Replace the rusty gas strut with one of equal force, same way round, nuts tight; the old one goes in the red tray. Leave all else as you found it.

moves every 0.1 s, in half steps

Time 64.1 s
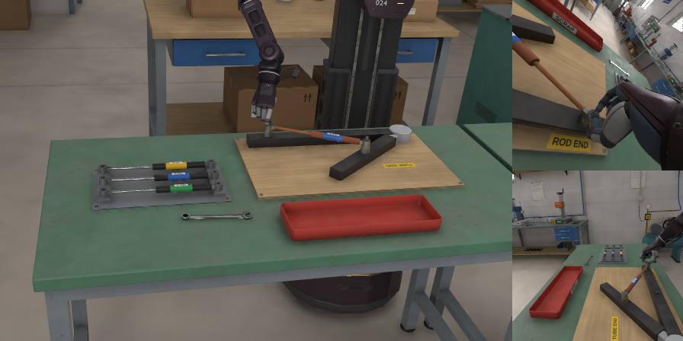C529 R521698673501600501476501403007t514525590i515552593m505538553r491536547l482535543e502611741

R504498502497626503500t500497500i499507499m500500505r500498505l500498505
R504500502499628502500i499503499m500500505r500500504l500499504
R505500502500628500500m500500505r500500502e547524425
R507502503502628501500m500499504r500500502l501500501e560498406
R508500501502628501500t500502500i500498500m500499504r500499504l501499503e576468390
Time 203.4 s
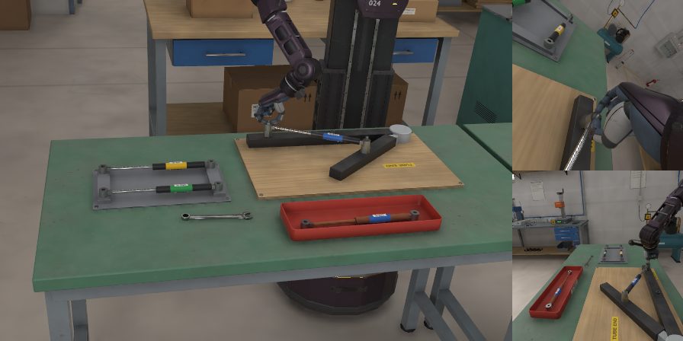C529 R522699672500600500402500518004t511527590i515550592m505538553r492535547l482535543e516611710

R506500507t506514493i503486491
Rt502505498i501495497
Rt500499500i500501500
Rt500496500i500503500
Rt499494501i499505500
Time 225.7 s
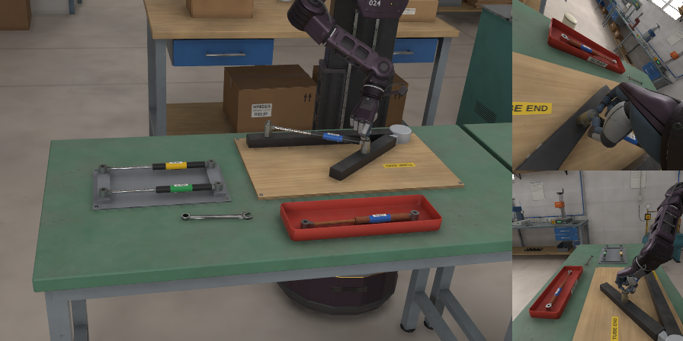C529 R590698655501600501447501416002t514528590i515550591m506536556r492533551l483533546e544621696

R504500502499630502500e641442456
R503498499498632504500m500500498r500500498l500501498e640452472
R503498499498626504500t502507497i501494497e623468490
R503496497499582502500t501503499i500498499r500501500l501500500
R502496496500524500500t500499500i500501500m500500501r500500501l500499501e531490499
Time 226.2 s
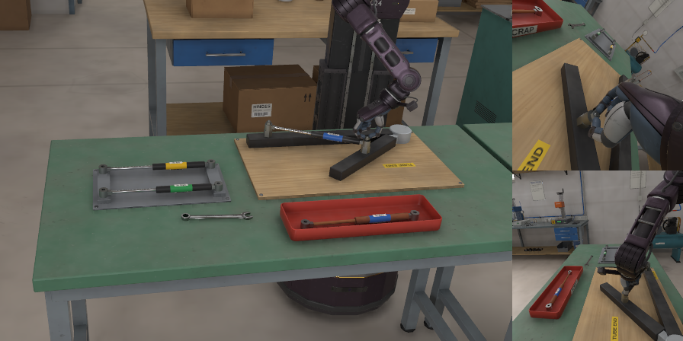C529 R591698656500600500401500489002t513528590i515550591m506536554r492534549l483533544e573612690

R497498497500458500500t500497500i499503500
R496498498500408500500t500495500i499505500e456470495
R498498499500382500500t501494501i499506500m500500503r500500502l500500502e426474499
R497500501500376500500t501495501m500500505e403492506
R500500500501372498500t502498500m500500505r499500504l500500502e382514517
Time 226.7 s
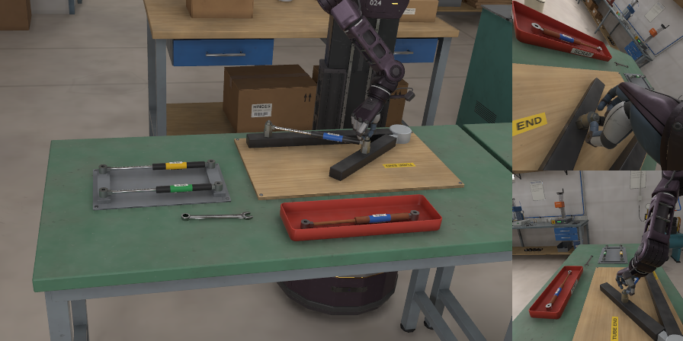C529 R590698655500600501441500419013t513521591i514556591m506536559r492533552l482533547e561607690

R502500501501374498500t501501499m500500504e364534533
R503498499499372497500r500501503l500500501e365542546
R500498500498374499500t500505500i500496501m499501502l500500503e385536551
R498500499498372499500e415518543
R501500498499378497500t500504500i500495500r500500501e465486515
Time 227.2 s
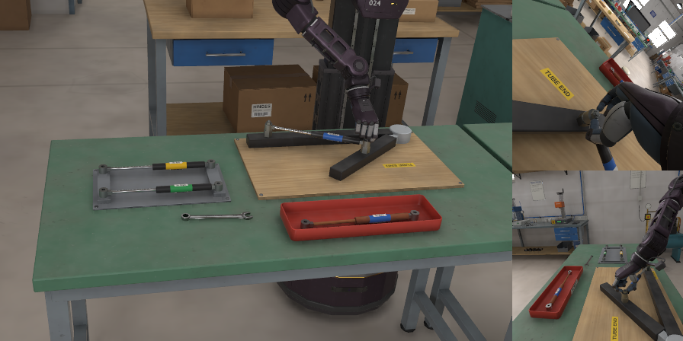C529 R590698655499600501545501411007t514525591i515554592m505537562r492534555l482532550e533614699

R502498495499418497500i501494500
R502496495499464497500t500502500i500499499
Rt500502500
R501498503t500498500i500499499
Rt501501499i501495499m500500499r500500499l500500499
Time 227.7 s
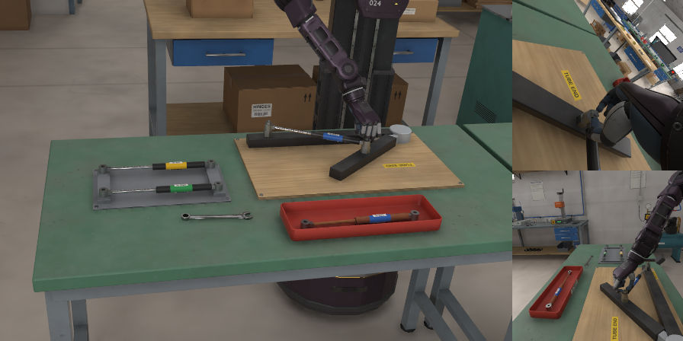C529 R590698654500600500567500425005t514526590i515551591m505537562r492534556l482533550e533610698

Rt501504497i502492497m500500497r500500497l501500498
Rt501507497i502491496
Rm500500497l501501498
Rt501507497i501492496m501500497r500500498l501500498
R502500505500504500500i501491496r500500498
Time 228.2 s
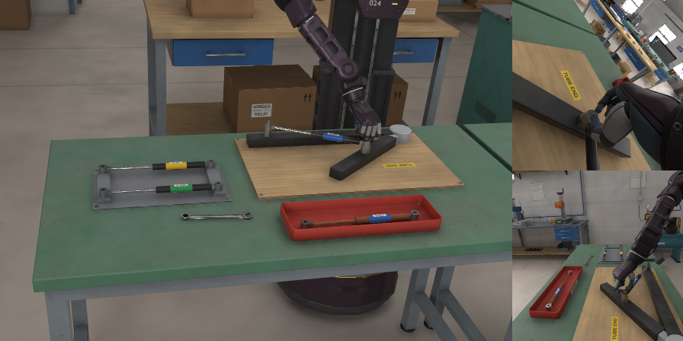C529 R590698654500600501566500425002t515528590i516549591m505537558r492534552l483533547e533609698

R504502506499540502500m500500497r500500498l500500498
R501502507499586502500r500500498l500500498
R499500506498620499500
R500500504498630499500m500500498r499500498l500500498e539560496
R504500506500632500500e576522469
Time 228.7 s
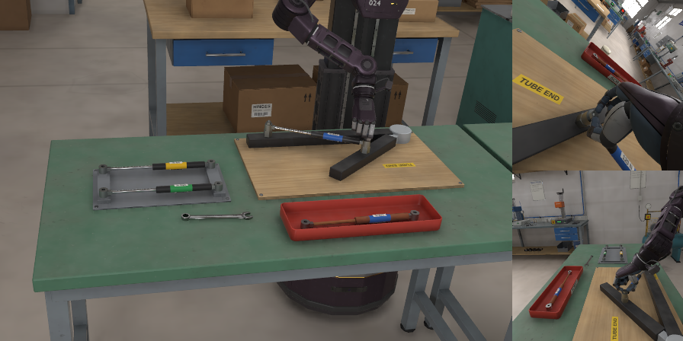C529 R590698655500600501491501400003t515527589i516549592m505537555r492534549l482533544e533623701

R505500504499630502500e606486451
R506502505499630502500m500501498r500501499l500501499e631450443
R505500502499630502500e645434452
R504500502498632504500e644444469
R504498500498628504500t501506498i500493496r500501499l500501500e627472487
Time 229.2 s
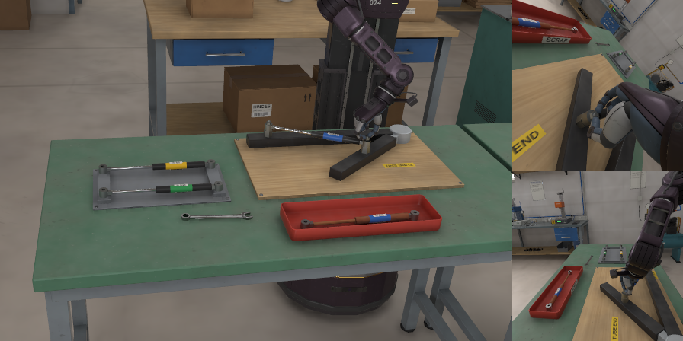C529 R590698656500600500407500464003t514527589i516548592m505538552r492535548l482534543e563613690

R505498498499586502500t501503499i500497498e585488497
R503498497500532500500t500499500i500501500r500499500l500499500
R500498496500464500500t500497501i501503500r500499501l500499500
R496500498500412500500t500495501i500505500e458468496
R497498501500382500500t500493502i499508500m500499504r500500502l501500503e428472498
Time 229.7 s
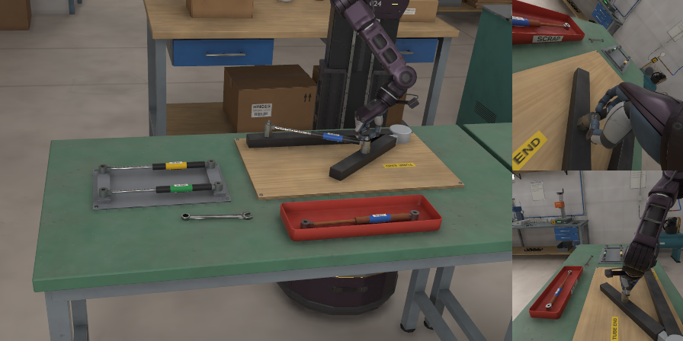C529 R590698655500600500411500454009t514523590i516553592m505538552r492534548l482534543e570608689

R499498502500374500500t500494502i499506500m500500505r500501504e408488504
R502498501501372498500t500498500i499503500m500500505r500500504l501499505e381510516
R502500501501372498500t500502500m500500505e365534531
R501500498499374497500m500500504r500500502l500500503e366542544
R499498497498374499500t501504500i500496500m500499504r500500503l500500502e385534549
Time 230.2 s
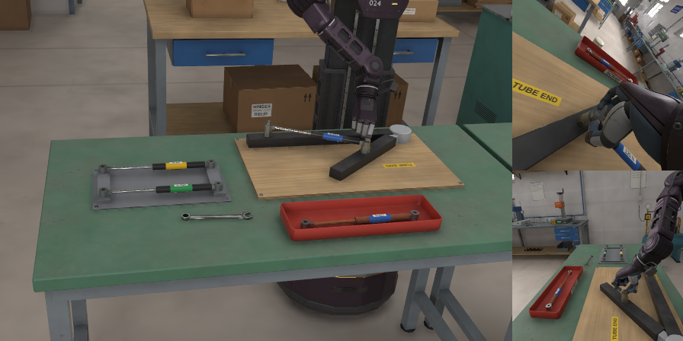C529 R590698655500600501501501400013t514521591i515557592m505537560r492534553l482533549e542611694

R501500498498372499500t501505500i500495500e409524546
R503500499498378499500i500495500e459488519
R502498496499414497500i500495500
R502496495499460497500t500502500i500499500
hold
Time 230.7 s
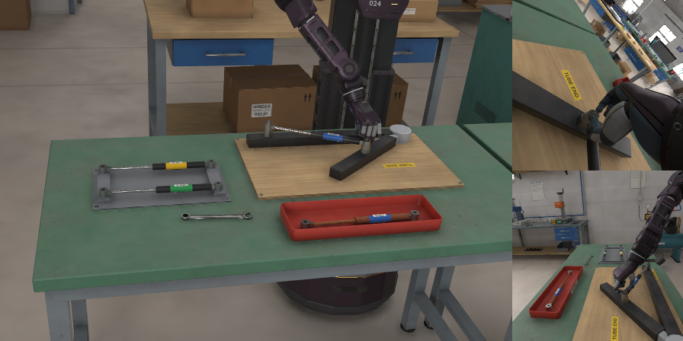C529 R591698654500600500567500426005t515526591i515552592m505536562r492534555l482533550e533609698

Rt500502499
R499498502t500500499i501496499
Rt500503498i501493497m500500498r500500498l500500498
Rt501506496i502490495m500500497
Rr500500497l501500498e497508503
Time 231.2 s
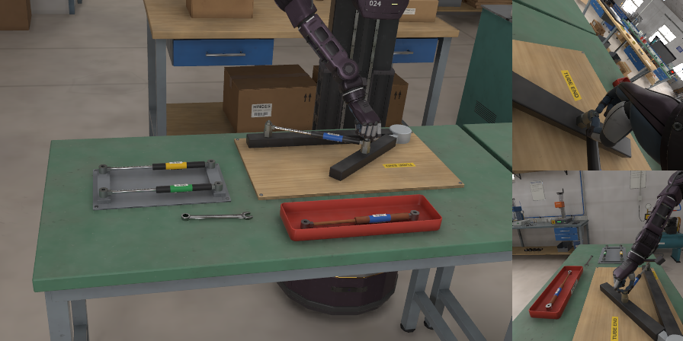C529 R590698654500600500566500425002t515528589i515549591m505536560r492534554l482533548e533609698

R499498502500504500500t501507497i502492496m500500497l501501498
R500500504500540500500i501492496r500500498
R500500504499586502500m500500497r500500498l500500498
R500500504500620500500r500500498l500500498e507574514
R500500504498632499500
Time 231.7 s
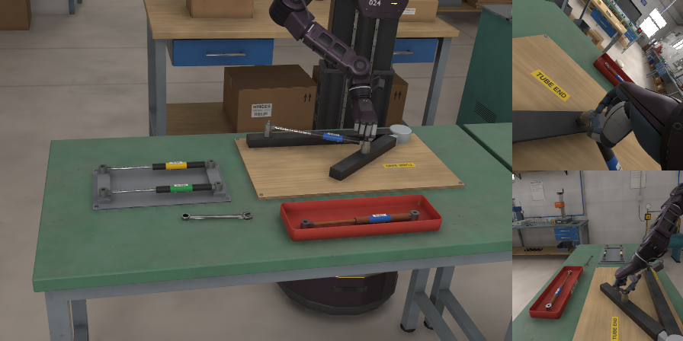C529 R590698654500600501513501401002t515528589i515549591m505536556r492534551l482533546e531620701

R502500505498632499500m500500498r500500498l500500498e576522469
R505500504499630502500e604482450
R505500504501630503500e632448441
R504500502498632504500m500501498r499501498l500501499e645436452
R502498501498632504500e644444469
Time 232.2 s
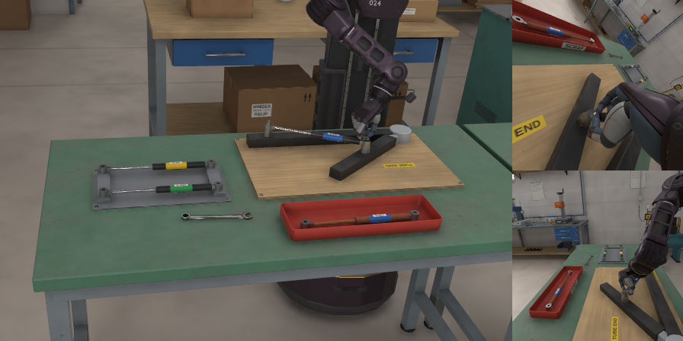C529 R590698656501600501417501444003t514527589i515549591m505537554r492535548l482534544e556616691

R503498499498628504500t501506498i501493497r500501499e627470487
R503496497499588502500t501503499i501497499m500500501r500500501e585486497
R502498496499532502500t501500500i500501500m500499501l500499501
R500498496498464499500t501497500i500503499r500499501
R496500498500412500500t500495501i499505500e458468496
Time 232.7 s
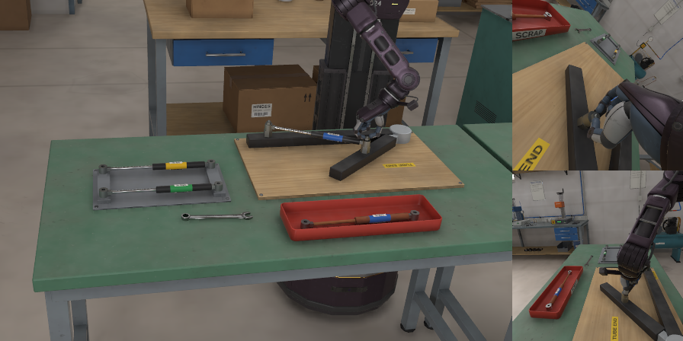C529 R590698655500600500404500472005t514526589i515550591m505537554r492534549l482533544e573610690

R496500500500382500500t500493502i499507500m500500503r500500502l500500501e428474498
R499500502500374500500t500494501m500500505r500500502l501500503e405488505
R502498501501372498500t500497500m500500505r500501504l501499503e385510516
R502498501501374498500t501501500m500500505r500500503e367534532
R501498498499374497500t501503500m500500504r500500503e366540544
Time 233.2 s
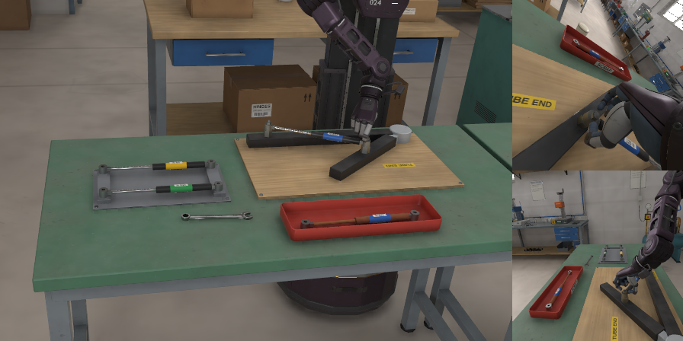C529 R590698655500600501479501402013t514520591i514557591m505536560r492534553l482532547e549610692

R499498497498374499500t500503500i500497500r500499503l500500503e383536550
R501498498498374499500t500505500i500495500e415522543
R501500498498376499500e459488519
R502498496499412497500i500495500
R502496495499460497500t500502500i500499500
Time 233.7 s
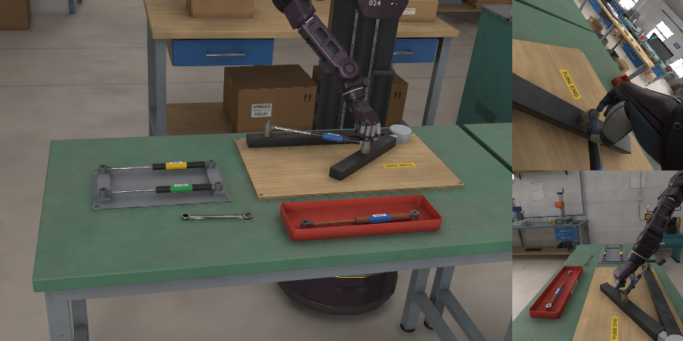C529 R590698654500600500566500425006t514526591i515552592m505536562r492533555l482532550e532611699

Rt500502500i500501500
Rt500503500
R499498502500500500500
Rt500503500
Rt500500499i500498499
Rt501502498i501495498m500500499r500500499l500501499
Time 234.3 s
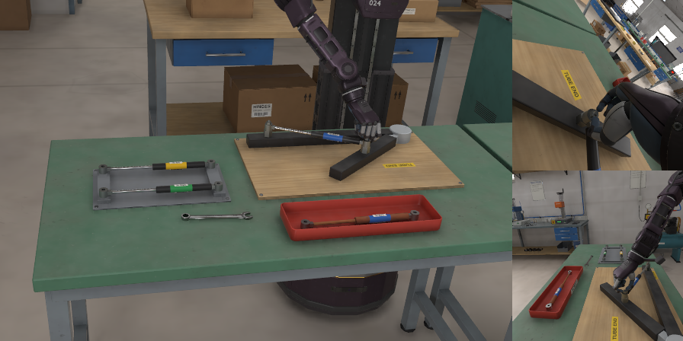C529 R590698654500600500567500425004t514528591i515553592m505536562r492533555l482532550e533609698

Rt501505497i501493497m500500497r500500497l500500498
R504500502500502500500t501507496i501493496l501500498
R505502504500536500500t501505498i501496498m500500497l501500498
R503502503500584500500t501506498i501495498m500500497r500500498l501500498
R502500505500618500500t501507497i501495498r500500498l500500498e504576515
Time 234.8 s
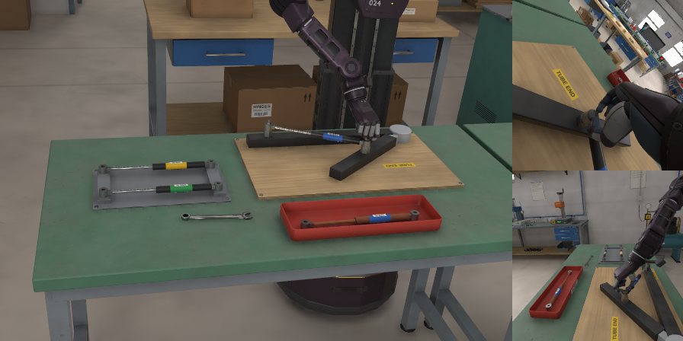C529 R590698654500600501546501411002t514529589i515550590m505536558r492533552l483533547e530616701

R503500503497630501500t502508497i501494498m500500497r500500498l500500498
R505502504499632502500r500500498l500500498e575526470
R505502502500630500500e603488452
R505502502499630502500m500500498r500501498l500501498e628458446
R506502501498632504500e644444453
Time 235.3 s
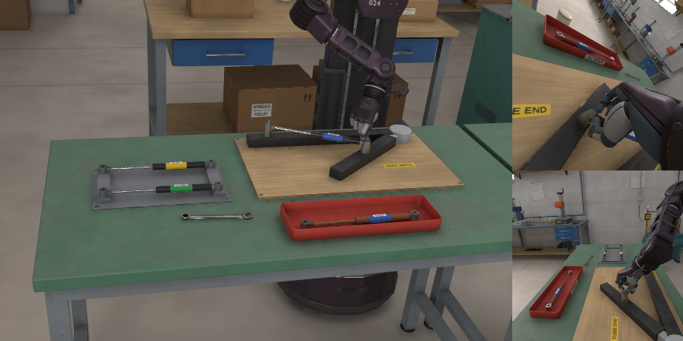C529 R590698656501600501442501419002t513529590i515550591m505536555r492533549l482533545e549619694

R505502498498634504500e646446470
R503500497499630502500m500501499r500501499e629466486
R504500495499594502500t501503499i500497499e589486498
R502500495499538502500t500499500i500501500m500500501r500500501
R498500495500470500500t501497500i500502500m500499501r500499501
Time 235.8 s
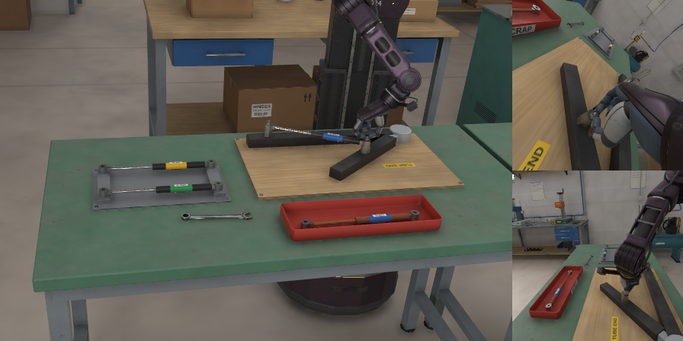C529 R591698656500600500401500490003t513529590i515551591m505537553r492535548l482534544e574612690

R495500496500416500500t501495501i500504500
R496500500500384500500t500495502i499504500e431474497
R499500502500374500500t500497501i500503500e406492503
R502500501501372498500t500499500e379512515
R502498501501372498500t500500499i500501500m500500502r500500501l500500501e366528529
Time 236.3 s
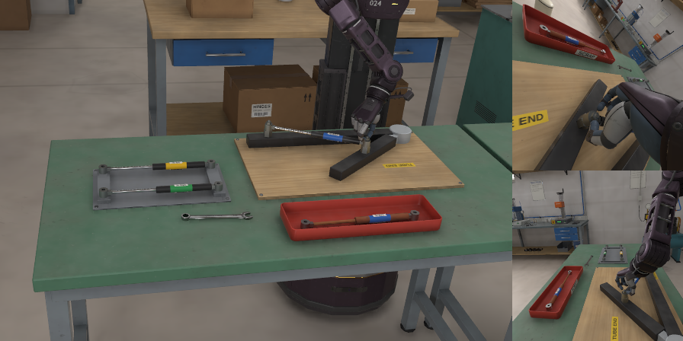C529 R590698655500600501447501415010t513523591i515555591m505536554r492534549l482534544e557608690

R501498498499372497500t501500499i500501500m500500505r500500502e361542545
R501498498498374499500t501502500i499498501m500500508r499500506l500499506e381536549
R498498499498374499500t501505500i500496500e409524545
R501500498500376500500i500495500e452490522
R502498496499410497500i501495500
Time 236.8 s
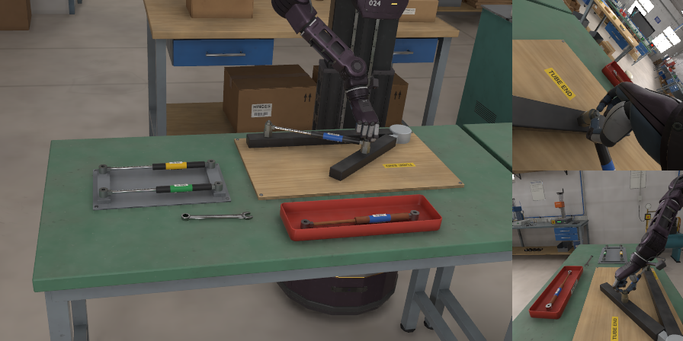C529 R590698655499600501550502414005t514526590i515553592m505536562r491534555l482533549e532613699

R502496495497454497500i500499500
Rt500499500i500501500
Rt500500499i500497498m500500499
Rt501504498i501494497m500500498r500500498l500500498
Rt501507497i502490496m500500497l501500498
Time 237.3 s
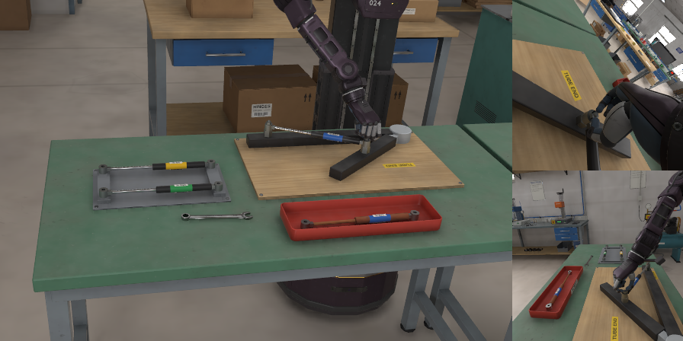C529 R590698654500600500567500426003t514527590i515550591m506536561r491534555l482533549e533610698

R501500503500504500500t501505498i501494498m500500497r500500497
R502502505502540501500m500500497l501501498
R501502507502588501500m500500497r500500498e486566520
R499502506500622500500t501506497i501494497r500500498l500500498
R502500505497630501500t501507497i501492496m500500497r500500498l500500498e542562495
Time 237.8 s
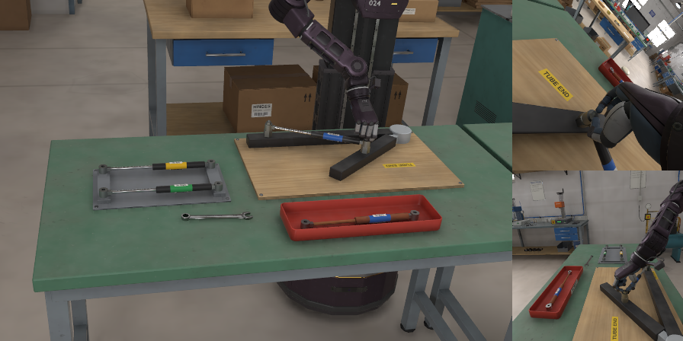C529 R590698654500600501524501403002t514527590i515549591m506536557r491534551l482533546e531619701

R504502506497632501500r500500498e575522470
R504502506500632500500t502507497m500500497r500501498l500501498e606484451
R505502504499632502500m500501498r500501498e628452446
R505502502499632502500e642444454
R506500501498632504500e645450471
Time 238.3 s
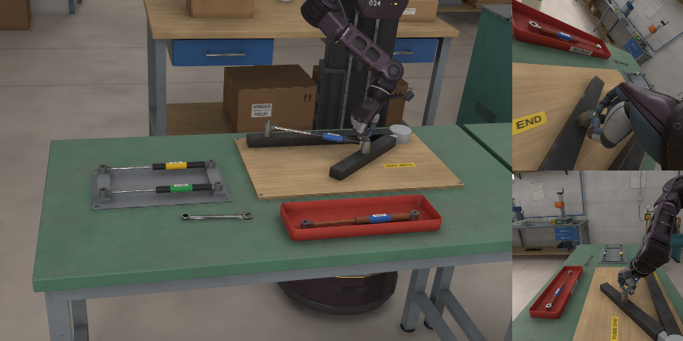C529 R590698656501600501424501435003t514527589i515549591m506537553r491535549l482534544e556616691

R504500500498630504500t501506498i501494498m500501499r500501499e630468489
R505498498499588502500t501503499i501497499m500500499e584484499
R503498497500532500500t500499500i500501500m500499500r500500501
R502500496500462500500t501497500i500503499m500499501r500499501
R497500497500410500500t500495501i499505500e460472495
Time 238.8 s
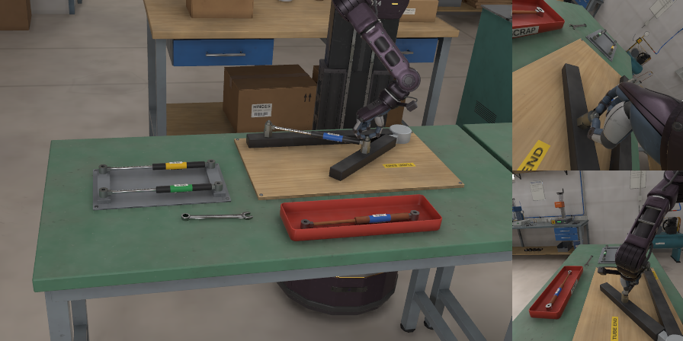C529 R591698655500600500402500480004t513526589i515550591m506537553r492535549l482534544e573610690

R498500499500382500500t500495501e428476498
R499498502500374500500t500497500e404492504
R502498501501376498500t501500500i500503500m500500503r500500502l500499502e385514516
R502498501501374498500m500500505l501498502e365530531
R501498498499374497500i500502500m500499506r500501504l500499504e366540544
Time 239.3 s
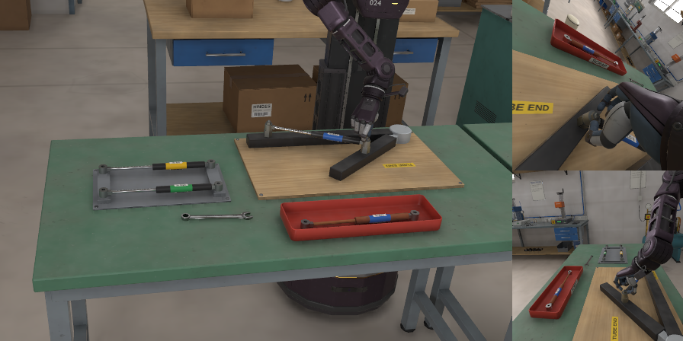C529 R590698655500600502469501405011t514522590i515556591m506536556r492534550l482533545e549610692

R501500498498374499500t500503501i500497501m500500506r500500505l500500505e383536550
R499498497498372499500t500505500i500496500l500500504e409524546
R501500498498374499500i500495500
R502496496499412497500i500495500e495470498
R502496495499460497500i500499500
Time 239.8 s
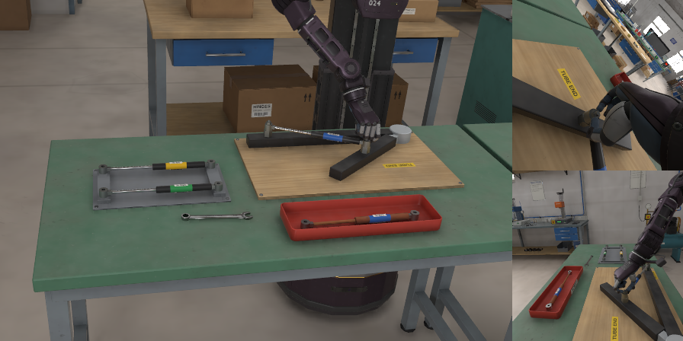C529 R590698654499600500564501423005t514527590i515552592m506536562r492534555l482533550e532611699

R503498499t500501500
Rt500498500i500498499
Rt501501499i501495498m500500499r500500499l500500499
R502500501500518500500t501503498i501493497m500500497r500500497l501500498
R503502503500564500500t500505498i501493497e483548519
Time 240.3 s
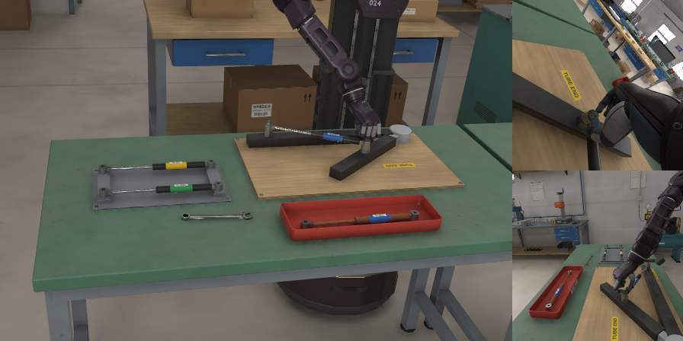C529 R590698654500600500564500423003t515527590i515549591m506536561r492534554l482533549e532612699

R499500506500606500500t500505498m500500497l501501498
R499498506497628501500t501506498m500500497r500500498l501500498
R502500505499632502500i501493497r500500498e558544483
R504500506500632500500t501506497m500500497r500500498l500500498e591502460
R505500504500630500500t502508496i502492496r500500498l500500498e616466447
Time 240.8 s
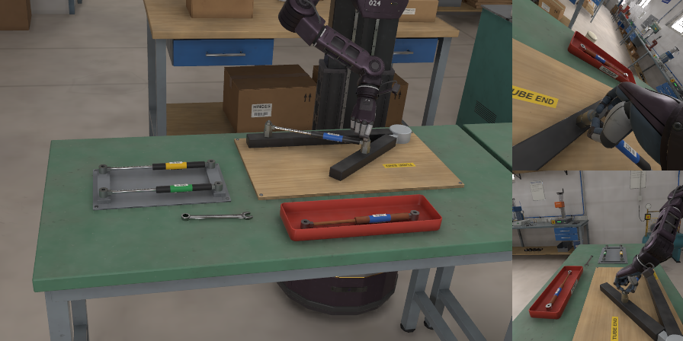C529 R590698655501600501469501405003t514527590i515549591m506537556r492534551l483533546e540623698

R505500504499632502500m500500498r500500498e638446448
R505500502500632504500t502508497m500500498r500500498l500501498e644444462
R504498500500632504500e639458480
R505498498498610504500t501505498i500495498e608480494
Rt501501500i500499500m500500501r500500501l500499501
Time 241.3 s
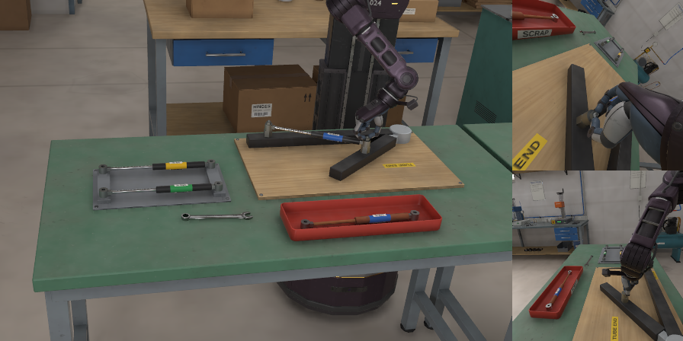C529 R590698656500600501402500482003t514527590i516549591m506537554r492534548l482534544e571612690

R502498496498498499500t501498500i500502500l500499501
R499498497500436500500t500496500i500504499
R498500499500394500500t500494500i499507499m500500502r500500501l500500501e444470497
R497498501500374500500t500494500i499506500m500500504r500500503l500500503e419478500
R499498502501372498500t500498501i498504501m500500505e397498508
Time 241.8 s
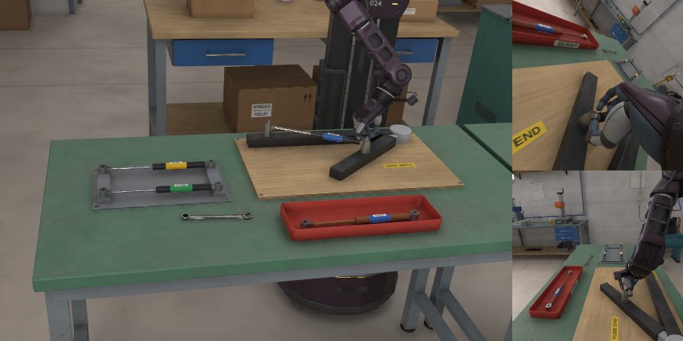C529 R590698655500600500424500435012t514521590i516555591m506536556r492534550l482533546e564607689

R502498501501374498500m500500505r500500503l501499502e373522524
R503500499501374498500r500500503l500500501e364542539
R499498497498374499500m500500502r500500502l500500501e376536547
R499498497498374499500t501505500i501495500m500500502r500500502l500501502e400528547
R502500501498374499500e431510535
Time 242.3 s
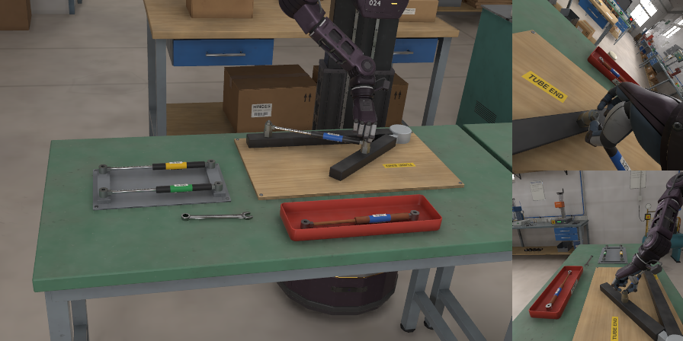C529 R590698655499600501522501402011t514522591i514556592m506536562r492534554l482533548e535613698

R502500496499390497500i501495500
R502496496497436497500t500502500i500497500l500500501
R502496496t500502500i499500500
R502498501500498500500t500500499
Rt500500499i501496499m500500499
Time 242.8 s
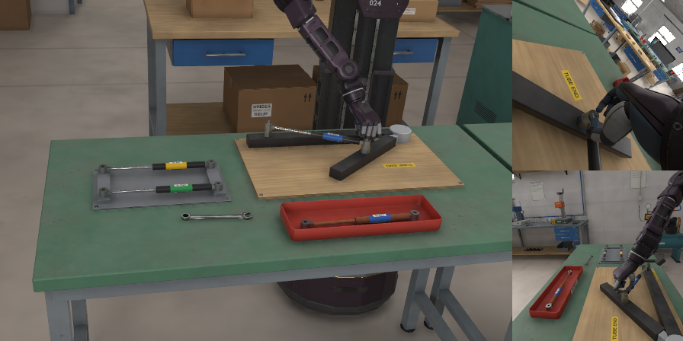C529 R590698654500600500567500425005t515527591i515552592m506536563r492534555l482533550e533610698

Rt500503498i501492497m500500497r500500498l500500498
Rt501507497i502490496l501500498
Rm500500497r500500497
R500502504500518500500t501507497i502492496m500500497l501500498
R502502505500564500500r500500498
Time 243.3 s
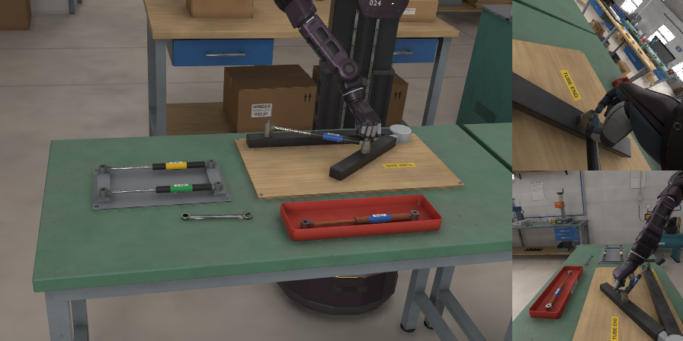C529 R590698654500600500564500423002t515528590i516549592m506536559r492534552l483533548e532611699

R499502506500606500500i501491496m500500497r500500498l500500498
R500502504500628500500r500500498l500500498e524570504
R502502505500632500500e562540480
R504502506500632500500t501508497m500500498r499500498l500500498e593504459
R505502504499632502500e618472448
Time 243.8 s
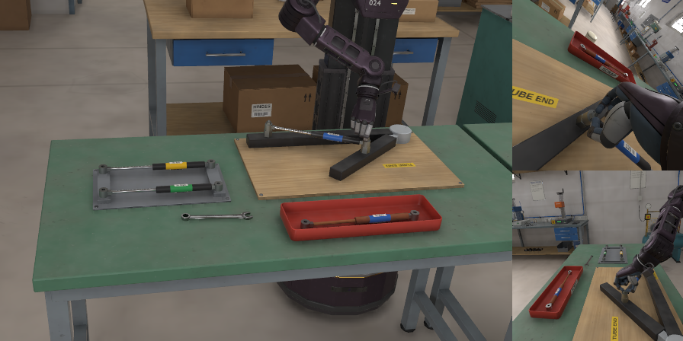C529 R590698655501600501469501405002t514527589i515549592m506536555r492534550l482533545e540622697

R505502504499630502500e638448448
R505502502498634504500m500501498r500501499l500501499e644444462
R504502502498634504500e639460480
R504500500499612502500t501505499i501495497m500500499e611478493
Rt500501500i500499500m500499501r500499500l500499500
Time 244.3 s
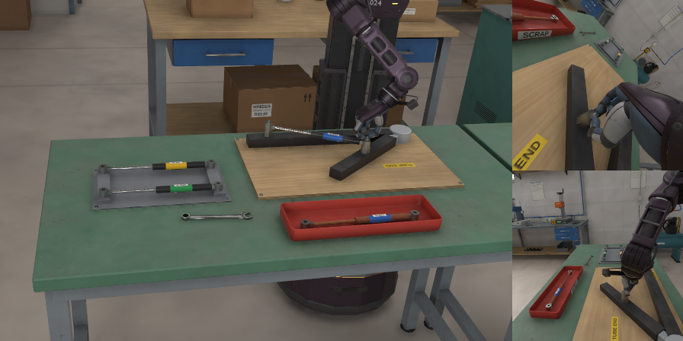C529 R591698656500600500402500482003t514527589i515549592m506537553r492534548l482534544e571612690

R502500496500498500500t501498500i500502500
R499500497500436500500t501496501i500504500
R498502499500394500500t500493501i499508499m500500502r500500501l500500501e440478497
R499500502500376500500t500493502m500500505r500500503l500500503e419480500
R499500502501374498500t500497501m500500505e395500509
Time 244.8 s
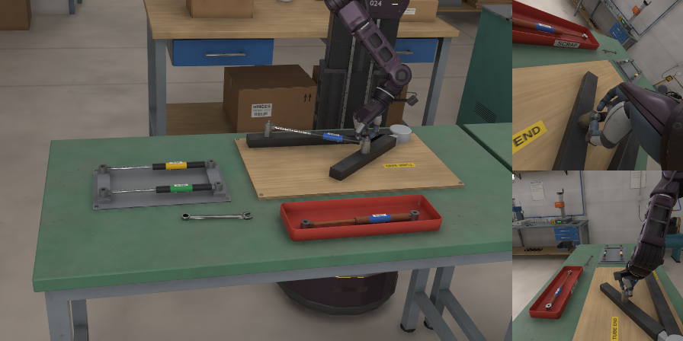C529 R590699655500600501424500435012t514521590i514556591m506536556r492533549l482533545e564608689

R502498501501374498500t501501500i500501500m499500505r500501504l501500504e376520523
R503498499499374497500m499500504r500501503e362538538
R501498498498372499500r500501503l501500503e373538548
R499498497498372499500t500505500i500495500r500500503l500500502e391530551
R501500498498378499500e431508535
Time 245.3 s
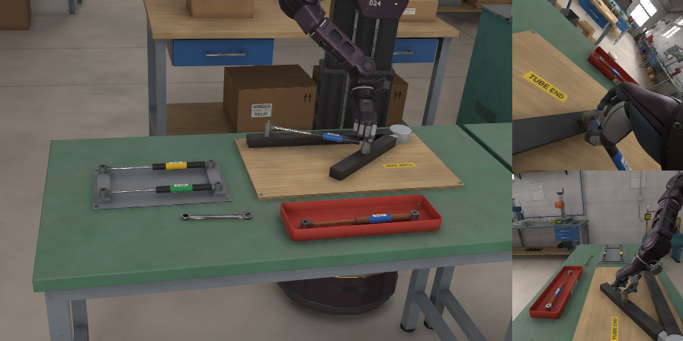C529 R590699655499600501522501402011t515523590i514556591m505536562r492534555l482533550e535614698

R501498498499392497500i501495500e474480510
R502496496499434497500t500502500i501495500
R502496496499476497500i500499500
Ri500501500
Rt500499499i500498499r500500499
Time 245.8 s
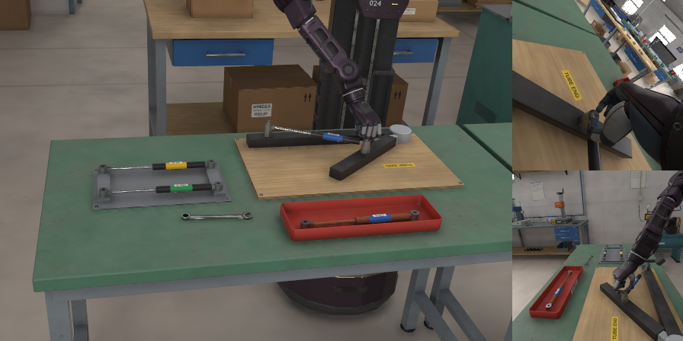C529 R591698654500600500567500426005t514527591i515552592m505536562r492534556l482533550e532610699

Rt501504497i501493497m500500498r500500498l500500498
Rt501507497i502490496m500500497r500500497l501500498
R502500501
R501500503499510502500m501500497r500500498l501500498
R502502505501554503500t500507498i500492496r500500498
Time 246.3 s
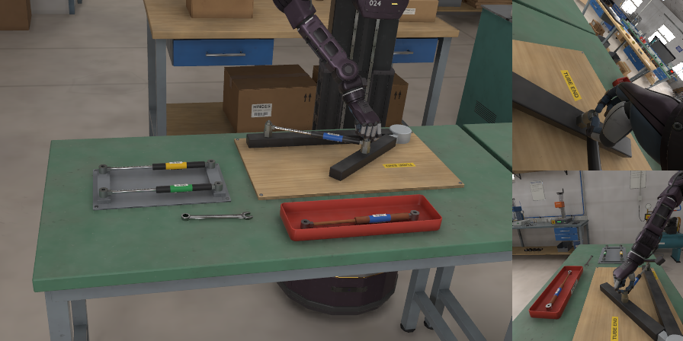C529 R590698654500600500565500424002t515528589i516549592m505536559r492534553l483533548e532611699

R500502504500600500500i500491496m500500497r500500498l500500498
R498502504498626499500m500500497r500500498l500500498
R500502504498632499500e551552488
R502502505500632500500m500500498r500500498l500500498e588508461
R505504504499630502500e611476449
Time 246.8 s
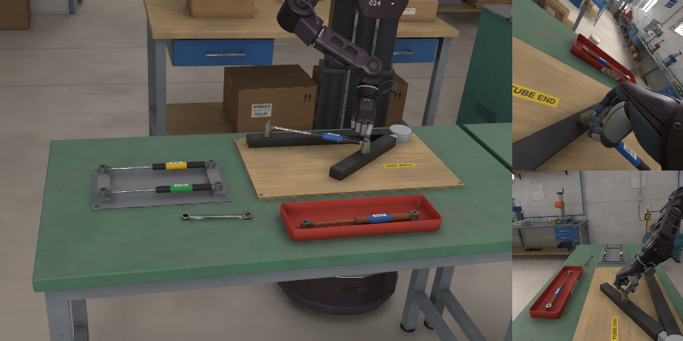C529 R590698655501600501473501404002t514528590i515549592m506536555r492534550l482533545e539623698

R505504504501630503500e635444445
R503502503499632502500t502507497m500501499r500501498l500501499e648438455
R502502501498632504500e641454474
R503500499498620504500t501505499i501494497r500500499e618476492
R503500499499572502500t500502500i500499499m500499500r500499501l500499500
